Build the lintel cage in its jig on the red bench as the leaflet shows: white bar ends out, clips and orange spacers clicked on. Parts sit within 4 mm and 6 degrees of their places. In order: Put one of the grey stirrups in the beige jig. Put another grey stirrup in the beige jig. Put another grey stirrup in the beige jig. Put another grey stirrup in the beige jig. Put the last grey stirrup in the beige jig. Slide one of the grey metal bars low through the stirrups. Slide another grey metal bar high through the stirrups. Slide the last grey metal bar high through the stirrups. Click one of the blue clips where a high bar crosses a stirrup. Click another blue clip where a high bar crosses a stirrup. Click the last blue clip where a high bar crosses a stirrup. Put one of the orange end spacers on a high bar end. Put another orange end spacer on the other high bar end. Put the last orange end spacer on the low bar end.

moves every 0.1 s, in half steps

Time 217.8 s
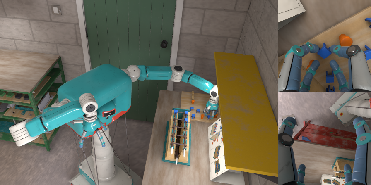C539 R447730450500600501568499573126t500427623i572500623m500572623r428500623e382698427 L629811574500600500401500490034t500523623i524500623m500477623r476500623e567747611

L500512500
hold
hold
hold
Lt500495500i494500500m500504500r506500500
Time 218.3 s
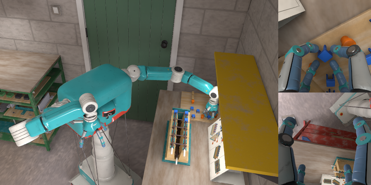C539 R447730450500600501568499573126t500427623i572500623m500572623r428500623e382698427 L629813574500600500401500489033t500523623i524500623m500477623r477500623e567748611

hold
Lt500495500i494500499m500504500r506500499
Lt500495500i494500499m500504500r506500499
Lt500495500i494500500m500504500r506500500
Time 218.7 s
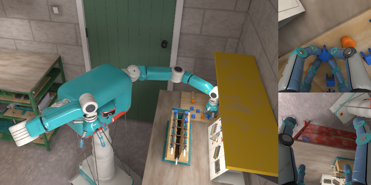C539 R447730450500600501568499573126t500427623i572500623m500572623r428500623e382698427 L629813574500600500401500489022t500517623i517500623m500481623r483500623e567748611

Lt500495500m500504500
Lt500501500i501500500m500505500r499500500
L499498502t500497499i495500498m500503499r505500498
Lt500492496i487500494m500510495r513500494
Lt500486493i480500490m500516491r520500490
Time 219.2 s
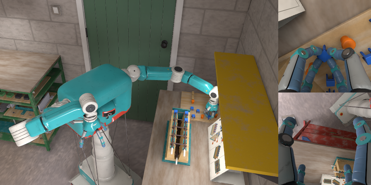C539 R447730450500600501568499573126t500427623i572500623m500572623r428500623e382698427 L629812574500600500401500489018t500515623i516500623m500484623r485500624e567747611

L499496502t500485492i479500488m500519489r521500488
L499492502m500518490
L500486500
L500480500
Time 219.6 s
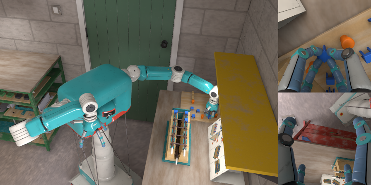C539 R447730450500600501568499573126t500427623i572500623m500572623r428500623e382698427 L629811574500600500401500489017t500514623i515500623m500484623r485500623e567747611

L494466498501494498500
L486448495501484498500
L481446492501476498500
L476460489500468497500
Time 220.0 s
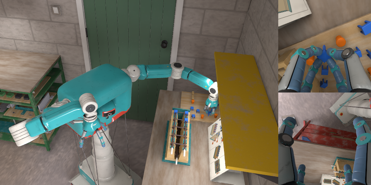C539 R446730450500600501568499573126t500427623i572500623m500572623r428500623e382698427 L626801573502600501403502476017t500514623i515500623m500484623r485500623e567742614

L473472486500464497500
L470474487500464497500
L470474487500464497500
L471476485500464497500
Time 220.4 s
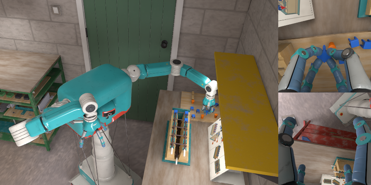C539 R447730450500600501568499573126t500427623i572500623m500572623r428500623e382698427 L619796569504600501414504450017t500514623i515500623m500484623r485500623e566739619

L471476485500462497500
L471474485500462497500
L471474485500464497500
L471474485500464497500e498482506
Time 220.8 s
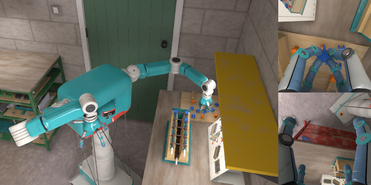C539 R447730450500600501568499573126t500427623i572500623m500572623r428500623e382698427 L613791566506600502431506427017t500514623i515500623m500484623r485500623e565736621

L471474485500464497500
L473476486500464497500
L471476485501462498500
L471474485501462498500
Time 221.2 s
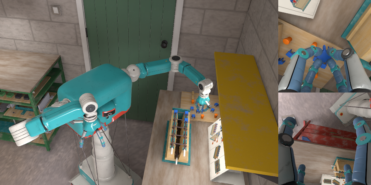C539 R447730450500600501568499573126t500427623i572500623m500572623r428500623e382698427 L607786562507600504455507411017t500514623i515500623m500484623r485500623e565733622

L471474485498464499500
L471476488498464499500
L471474488500462500500
L471474485500462500500
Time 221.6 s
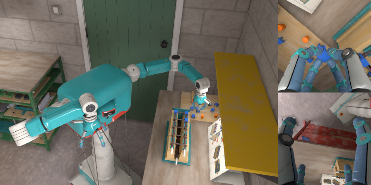C539 R447730450500600501568499573126t500427623i572500623m500572623r428500623e382698427 L601781559506600506482507402017t500514623i515500623m500484623r485500623e565731621

L471474485500464503500
L473474486499464504500
L473476486499464504500
L473476486499464504500
